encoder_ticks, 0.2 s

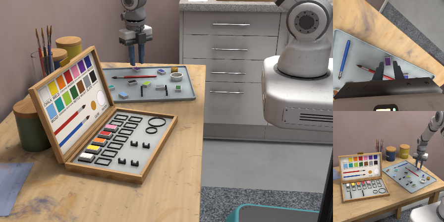R joints 15 43 96 0 40 30, 610 -148 44, 0 0 -100, -70 -71 0, 26. Torso joints 541. Base. Camera 256 1203 562, 16 -87 -46, -98 -18 -1
2219,2542,3145,2047,2505,2385,26,541,0,0,2048

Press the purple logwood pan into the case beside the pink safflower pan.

2218,2552,3140,2047,2502,2380,26,541,0,0,2048
